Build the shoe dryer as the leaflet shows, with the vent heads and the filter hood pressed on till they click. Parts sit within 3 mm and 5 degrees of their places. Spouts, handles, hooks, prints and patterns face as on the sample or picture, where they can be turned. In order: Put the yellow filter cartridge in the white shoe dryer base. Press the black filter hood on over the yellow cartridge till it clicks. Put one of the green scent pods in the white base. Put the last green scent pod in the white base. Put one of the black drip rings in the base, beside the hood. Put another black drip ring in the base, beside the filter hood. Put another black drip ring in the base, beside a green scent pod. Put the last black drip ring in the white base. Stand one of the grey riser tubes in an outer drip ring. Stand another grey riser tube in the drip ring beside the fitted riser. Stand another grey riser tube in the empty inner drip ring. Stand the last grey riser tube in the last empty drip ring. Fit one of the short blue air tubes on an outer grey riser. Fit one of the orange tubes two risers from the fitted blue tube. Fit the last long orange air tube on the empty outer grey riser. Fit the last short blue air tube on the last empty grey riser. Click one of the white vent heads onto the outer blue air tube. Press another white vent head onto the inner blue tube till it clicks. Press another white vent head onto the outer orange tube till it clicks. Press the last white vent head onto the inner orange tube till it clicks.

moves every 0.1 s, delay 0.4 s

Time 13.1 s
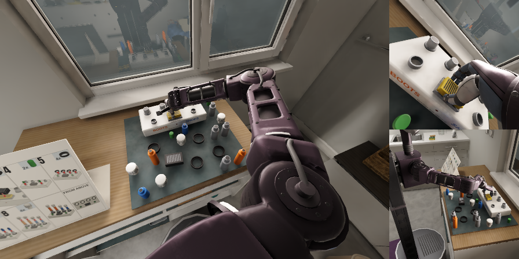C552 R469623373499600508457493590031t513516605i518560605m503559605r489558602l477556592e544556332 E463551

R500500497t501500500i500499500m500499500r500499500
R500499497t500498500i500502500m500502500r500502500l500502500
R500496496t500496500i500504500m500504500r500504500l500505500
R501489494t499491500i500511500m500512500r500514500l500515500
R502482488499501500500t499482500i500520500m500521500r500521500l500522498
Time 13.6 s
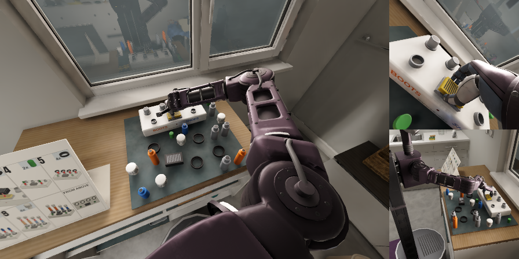C552 R469623374499600508457493590033t513515604i518560605m503560605r489559603l477556592e544556332 E463551

R503482473499502500500t499485500i500516500m500517500l500518497
R504487458499504500500t500492500r500510499e502494500
R504495448498506500500l500504498
R505502444498507500500
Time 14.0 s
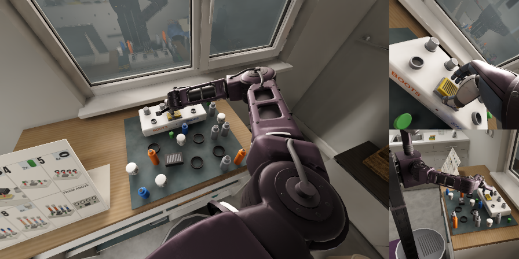C552 R470619372499600508457493590054t513505605i518572606m503572606r489572603l477571592e545554332 E463551

R504510443497508500500e489507502
R505514443497509499500e480500504
R504516444496509499500e473491506
R503518443497508499500
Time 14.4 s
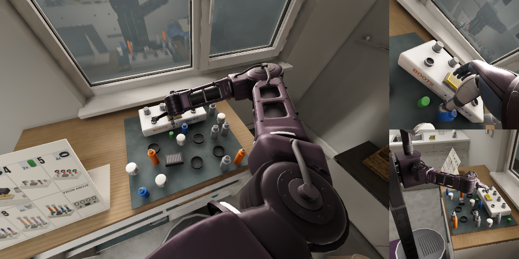C552 R472616355499600506464494593072t513497605i518581605m503582606r489582602l477579590e547553331 E463551

R504520446497506499500
R507520455500506498500e440470500
R509518469e449478497
R506515482502503498500e467490496
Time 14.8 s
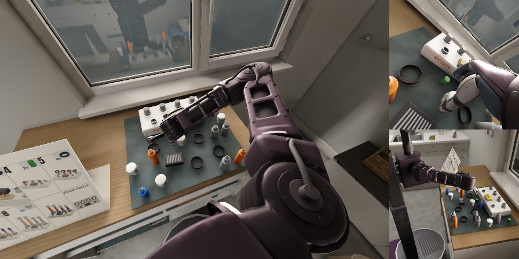C552 R473623330498600500474500597072t513497605i518581605m503582606r489582602l477579590e537551333 E463551

R504510492e488499498
R503504498
hold
hold
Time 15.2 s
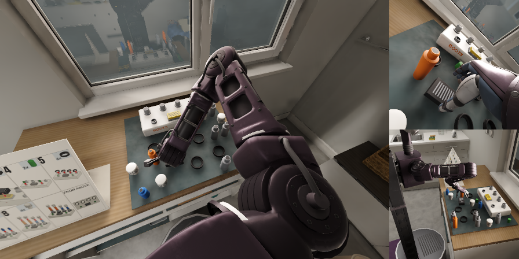C552 R475629319499600499478501598072t513497605i518581605m503582606r489582602l477579590e517544333 E463551

hold
hold
hold
R501500500
hold
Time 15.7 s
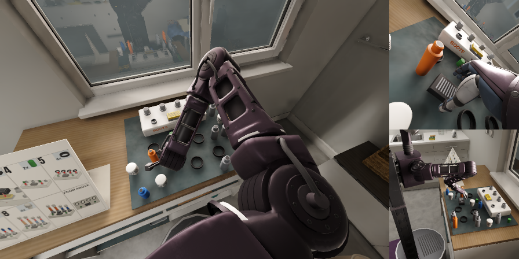C552 R475631319499600499479501598072t513497605i518581605m503582606r489582602l477580590e515544332 E463551

R501500500
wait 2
R501509502502502499500t500503500i500494500m500496500r501495500l500495502
R501519504
R501522504502502499500i500495500m500495500r500495500l500495502
R501519502t500502499i500495500m500495500r500495500l500495501
R501511499t500502500i500495500m500495500r500495500l500495500
Rt500503500i500495500m500495500r500495500
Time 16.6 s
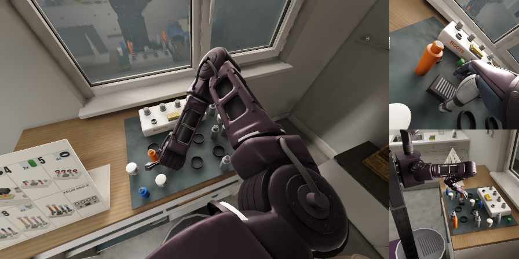C552 R475633319500600500480500598068t513499605i518578605m503580605r489579602l477578591e515547332 E463551

R500501498t500504500i500495500m500495500r500495500l500497500
Ri500495500m500495500r500495500l500495500
Rt500503500i500495500m500495500r500495500
Rt500504500i500495500m500495500r500495500l500496500
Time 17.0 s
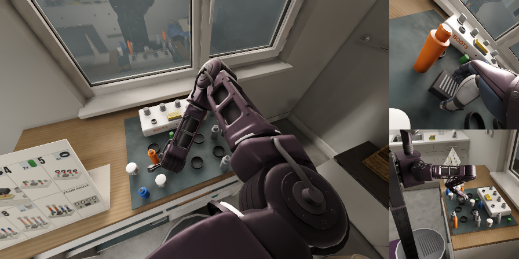C552 R475639321500600501481500598058t513502605i518571605m503573606r490573602l477570592e514551332 E463551

Rt500504500i500495500m500495500r500495500l500496500
Rt500499500i499500500m500494500r500495500l500496500
Ri500501500m500494500r500495500l500496500
Rt500508500i500496500m500499500r500499500
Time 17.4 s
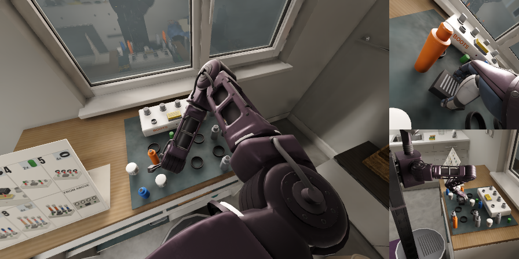C552 R475639321500600501481499598049t513505605i518566605m503568606r490567602l477566592e514551332 E463551

Rt500525497i500489498m500497498r500499500
R500501497t502538492i499482496m500494497r500497499
Rt501538490i499482495m500491497l500498500
Rt501538489i500479494m501488497r500495499
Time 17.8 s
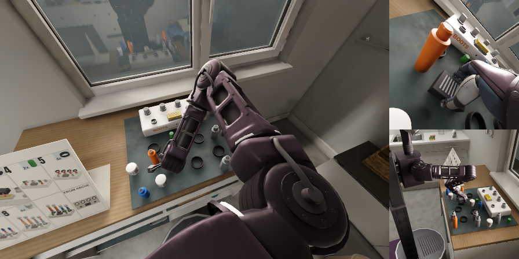C552 R475639321500600501481499598048t513503605i518565605m503562606r490562602l477561592e514551332 E463551

Rt501538490i500478494
hold
Rl501497500
R501494499
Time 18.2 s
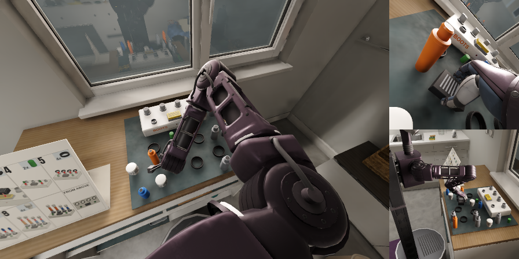C552 R475639320500600500481500598043t514508605i517564605m503563605r489563602l477561592e514551332 E463551

R501483500
R500469508501499499500
R499460520t499538489
R498458532501497500500
R496464540500495501500
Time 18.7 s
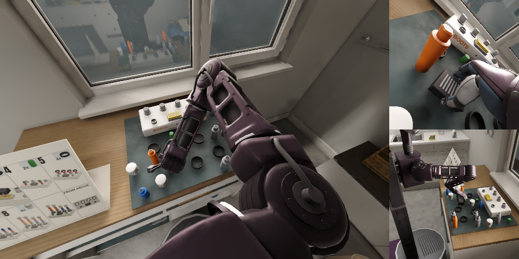C552 R475636320500600500480500598043t514508605i517563605m503563605r489563602l477560592e515549332 E463551

R496470548500494500500e547488497
R496477553500494500500e546507498
R497483556500494500500e537519499
R497487557500494500500e525521500
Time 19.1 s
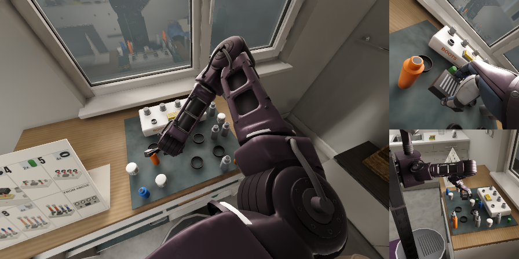C552 R475621332500600501477499597043t514508605i517563605m503563605r489563602l477560592e527535332 E463551

R497494556500495500500e508522502
R497499555501496500500
R497506546501497500500
R498512530
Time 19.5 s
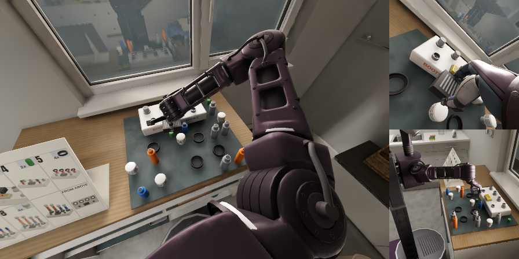C552 R473611355500600500469500595043t514508605i517563605m503563605r489563602l477561592e542536331 E463551

R499513514
R500509503t498538489r501495499
hold
hold
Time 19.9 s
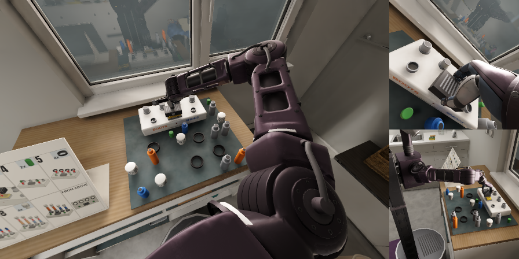C552 R472612374500600501465500594043t514508605i517563605m503563605r489563602l477561592e542540332 E463551

hold
hold
R500501496
R500501495
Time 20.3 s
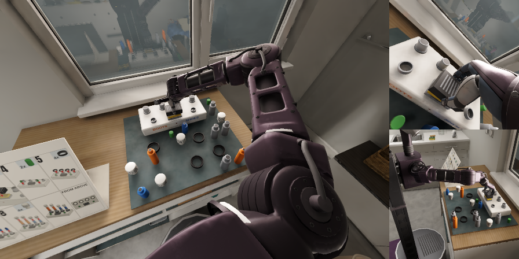C552 R472614375500600501465499594043t513507605i517563605m503563605r490563602l477561592e541542332 E463551

hold
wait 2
R500502498500498499500
R500504498501497498500
R499504497501497498500
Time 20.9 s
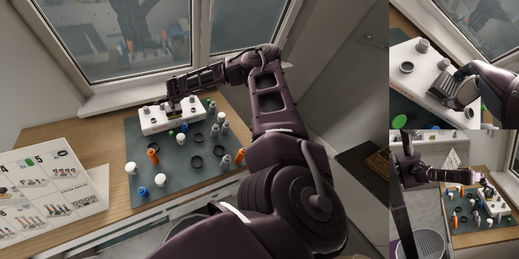C552 R471614375500600501465499594043t513507604i517563605m503563605r490563602l477561592e541542332 E463551

R499504497501497498500
hold
hold
hold
hold
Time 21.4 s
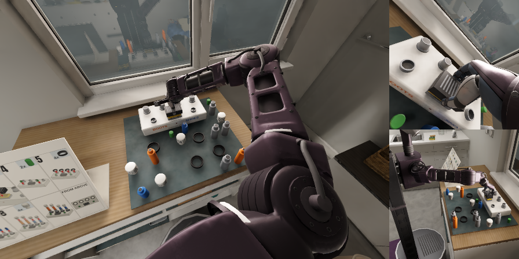C552 R471615375502600502462499592043t513507604i517563605m503563605r490563602l477561592e540542332 E463551

hold
R501500497
R502500497
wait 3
R500502496
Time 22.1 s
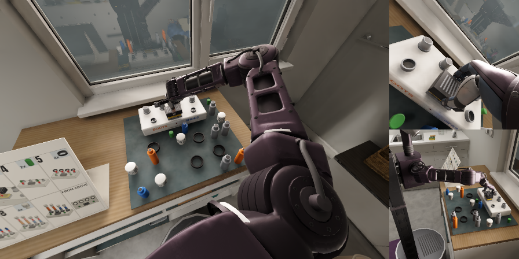C552 R471616375503600503461499592043t513507604i517563605m503563605r490563602l477561592e541542332 E463551

R499504496500501499500t501538489i500479494m500489497l499498500
R499508496
R500512497
R501513497
R501512497
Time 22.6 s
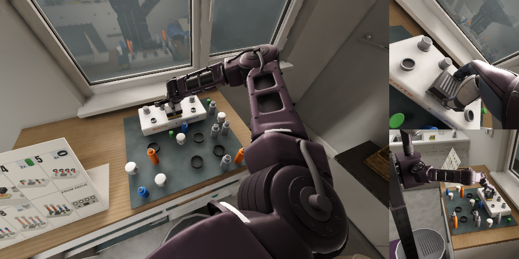C552 R471616375503600503461499592043t513507604i517563605m503563605r490563602l477561592e540542332 E463551

R501512497l501497499
R501511497
R501507497
hold
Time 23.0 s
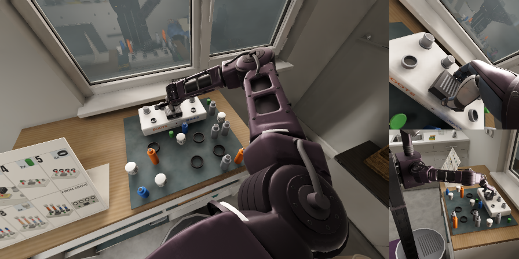C552 R471620375503600503462499592043t513507604i518563605m503563605r490563602l476561592e539545333 E463551

hold
R501509497
R501511497
R502514497
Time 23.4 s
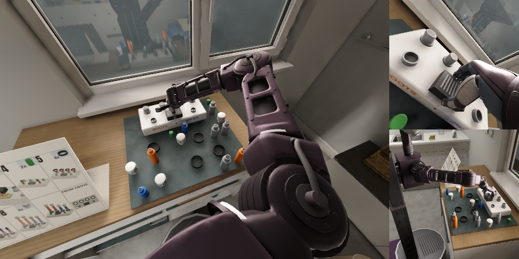C552 R471622376503600503462498592043t513507604i518563605m503563605r490563602l477560591e539546333 E463551

R502516497t503539490i499480495
R502516497
hold
R502513497
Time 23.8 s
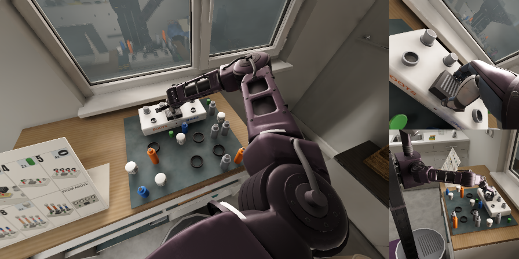C552 R471623377503600503462498592043t513507604i518562605m503562605r490563602l477560591e538547334 E463551

R502511497
R502509497
R502508497
hold
hold
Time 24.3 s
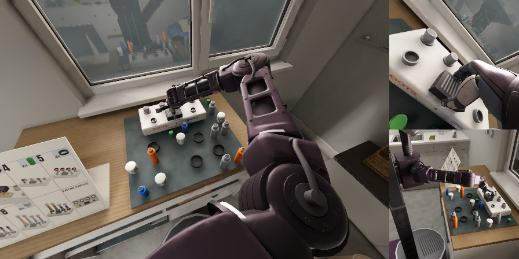C552 R471623377503600503461498592043t513507604i517562605m503562605r490562602l477560591e538547334 E463551

R501506497
R501504497
R501501497
R501499497
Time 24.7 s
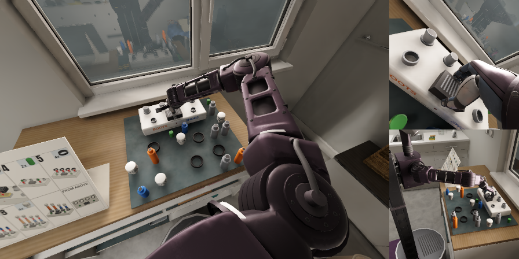C552 R471623376503600503461498592043t513507604i517562605m503562605r490562602l477559591e538547334 E463551

R501498497
R501498497
R501498497
hold
hold
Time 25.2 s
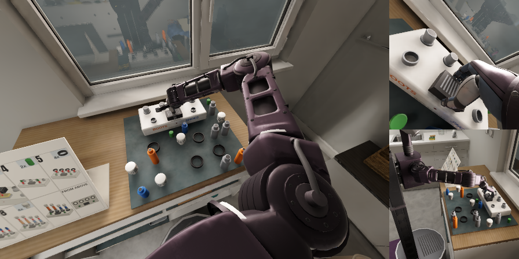C552 R471622375503600502461499592043t513507604i517562605m503562605r490563602l477559591e539546333 E463551

R501499497t501520498i500489498m500494499r500497500
Rt499500500i500499500m500499500r500499500
R501500497t500498500i500502500m500502500r500502500l500503500
Rt500497500i500504500m500504500r500505500l500505500
Rt500494499i500511499m500512499r500512500l500514501
R501499496t500488499i500518499m500518499r500517500l499521498
R501490496t499493500i500514500m500514500l500517497
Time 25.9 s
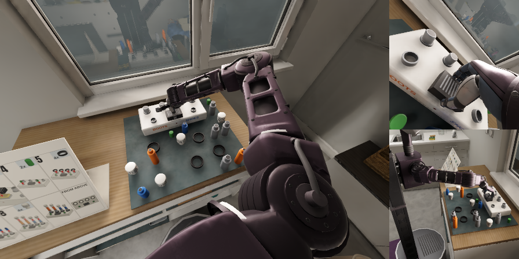C552 R471622375503600503461499592047t513504604i518564606m503564606r490563602l477559591e539546333 E463551

R501481496t499498500m500507500l500507498
R501476496l500503499
R500478497500500500500
R500486497
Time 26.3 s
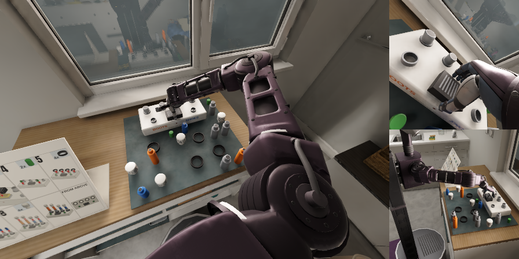C552 R471621375503600503462499592073t513494604i518580605m503580605r490580603l477579590e540546333 E463551

hold
hold
hold
hold
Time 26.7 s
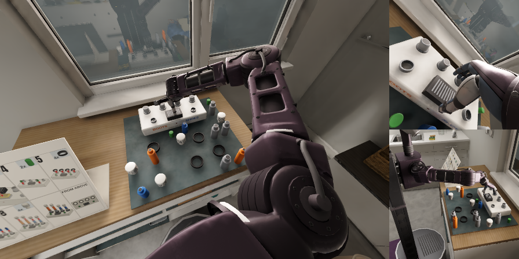C552 R471612375503600503462498592073t512496604i518582605m503581605r490582602l477582589e542542332 E463551

Rt500499501i501502500m501502500r500494500l500499500
Rt500496500i501505500m501504500r500474494l502484504
Rt500494499i502506499m502506500r501457475l505460494
Ri502505499m502506500r502461458l505454472
Rr502479464l503471458
Rr501495481l500492468
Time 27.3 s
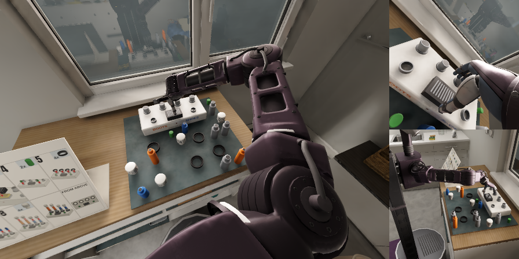C552 R471612375503600503462499592079t512494604i519586605m504584606r490564600l478571593e542542332 E463551

Rl500501488
Rr500500496l501500496
R504498500t500516501i500488501m500489500r500500496l500501497
R511493505500501500500
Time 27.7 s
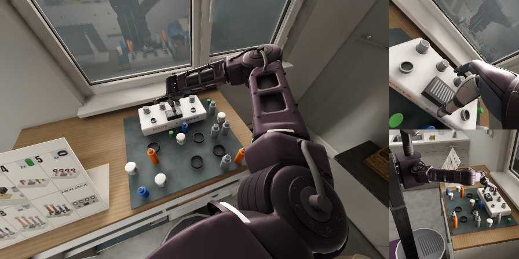C552 R471612375503600503462499592081t512490603i520590604m505589606r492533560l482532555e542542332 E463551

R522491514500504500500t500514500i500488500m500489499e504499499
R534494523500506500500t500505500i500489500m500489500e509501498
R543499529499509501500t500505500i500495500m500490500e510504498
R547504532499512501500i500495500m500495500
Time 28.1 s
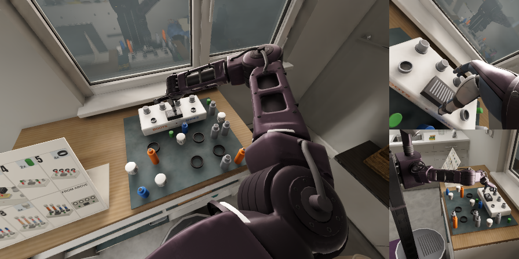C552 R473611377503600503462499592066t512502605i520579606m505581606r492533556l482533550e544541332 E463551

R547507532500514501500t500505500i500499500
R547509531500515500500t501515499i499493500m500495499r500501498l501500499
R547511531499516500500t501506500i499497500m500496500r500501500l501500500
R546514530499515500500t500497500i500499500m500499500
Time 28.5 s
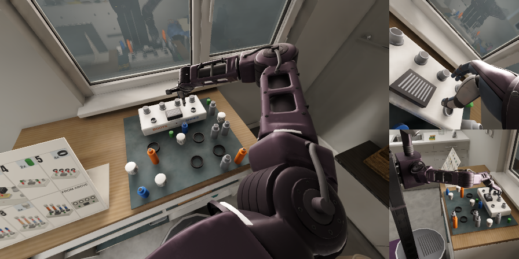C552 R488610388502600501473499596049t512509604i520571605m505570605r492533556l482533550e551541330 E463551

R544518529499513500500r500500501
R541522526500510500500
R532523519500507500500i500501500
R521522509501505500500
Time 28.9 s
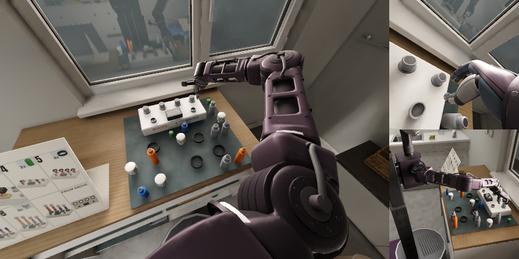C552 R506614402501600500493500600038t513516604i519567605m505566605r492534555l483533550e554545329 E463551

R510516500
R503508495
hold
hold
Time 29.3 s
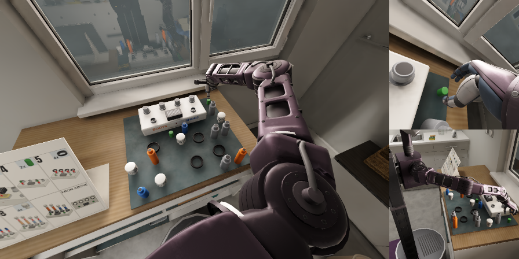C552 R519623413500600499504501600044t512511604i520568605m505568605r492534556l483533550e550552330 E463551

hold
hold
hold
R500497493
R499497493
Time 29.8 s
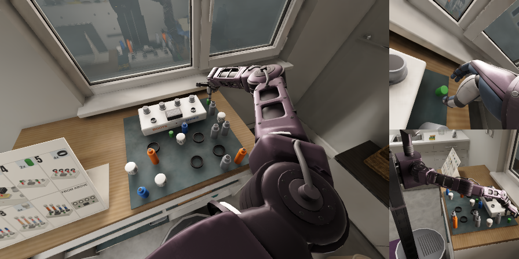C552 R520626413500600500505500600045t512511604i520568605m505568605r492534556l483533550e550553331 E463551

hold
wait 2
R501509493t500505500i500495500m500495500
R501518493500501500500
R501522492t500505500i500495500m500495500
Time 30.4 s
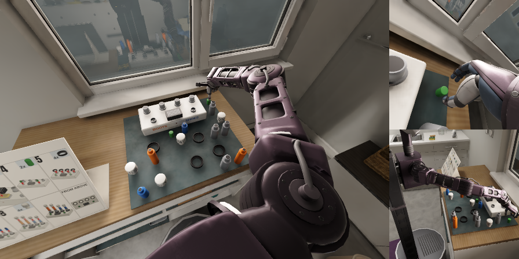C552 R519625413500600500504500600045t512511604i520568605m505568605r492534556l483533550e549553331 E463551

R500517492t500504500i500495500m500495500
R500509491t500504500i500495500m500495500
Rt500504500i500494500m500495500
Rt500504500i500494500m500495500
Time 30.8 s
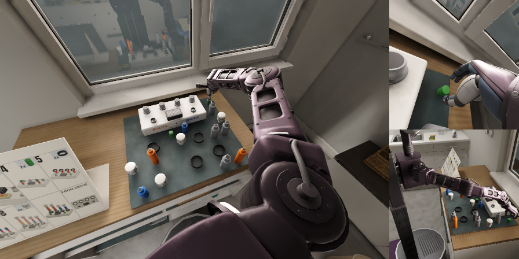C552 R520630414500600499505501600037t512515604i520564605m505564605r492534556l483533550e547557331 E463551

Rt500504500i500494500m500495500
Rt500504500i500494500m500495500
Rt500505500i500494500m500495500
Rt500502500m500495500
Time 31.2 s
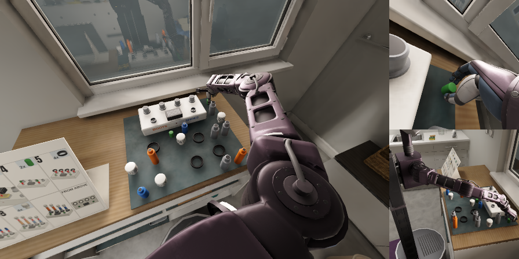C552 R520634414500600499505501600026t513519604i520557606m505558605r492534556l483533550e545559331 E463551

Rt500499500i500499499m500495500
Rt501506499i499496499m500499499
R500492491t501512497i499495498m500498498r500500498l500500498e484505502
R500482490
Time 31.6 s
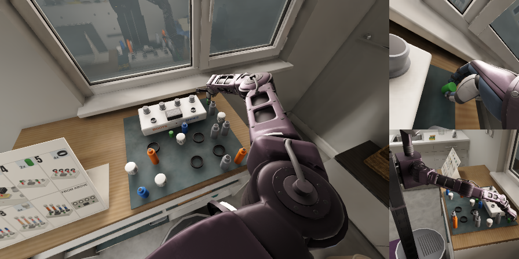C552 R520634414500600499505501600017t512522605i520552606m505552605r492534556l483533550e545559331 E463551

R496469488r500500497l500500498
R492459482500499499500m499496499l500500498
R485457474500498499500i499494498r500500498
R479459466500497499500i499493498m500496498r500500498l501500498
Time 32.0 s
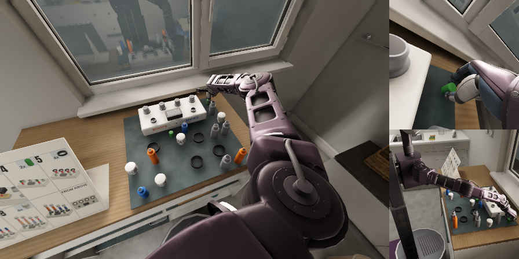C552 R520633414500600499505501600016t512523605i520551606m506551605r492534555l482533549e546556331 E463551

R473468459500497500500t502511497m500495498r500500498
R469478456499497500500t502512497i498492498r500500498l500500498
R467489455499498500500r500500498
R467498456499498499500r500500498l500500498
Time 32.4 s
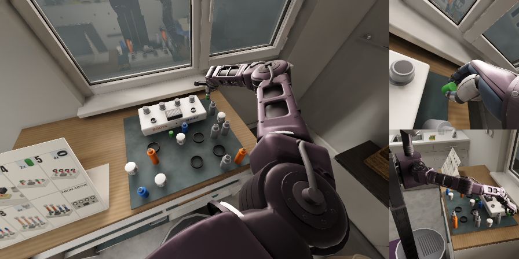C552 R515618408500600500503500600016t512523604i520551606m505551605r492534552l482533547e555547329 E463551

R473507462
R483513474499499500500
R492513486i499492497r500501499l500501499
R497508493
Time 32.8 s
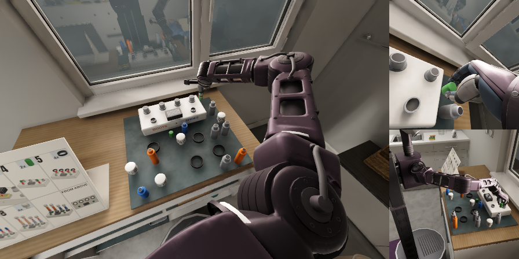C552 R503610393500600501500499600015t512523604i520551606m505551605r492534550l482533545e558544328 E463551

hold
hold
Rr499501499l500501500
hold
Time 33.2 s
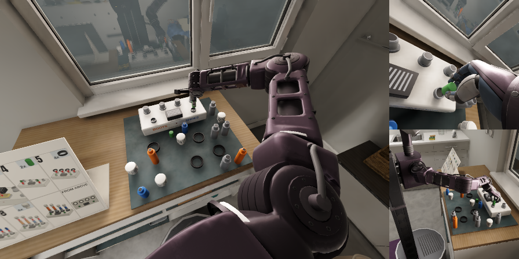C552 R497614385500600500499500600015t512523605i520551606m505551605r492534548l482534543e556545328 E463551

R500502497500500501500
R500503496
R500505496500500501500
R500506496
R500508497
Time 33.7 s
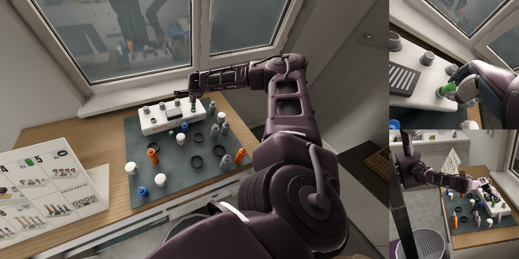C552 R497615385500600500499500600015t512523605i520551606m505551605r491535547l482535543e556545328 E463551

R500509497
R501510497
R501509497
R501506497
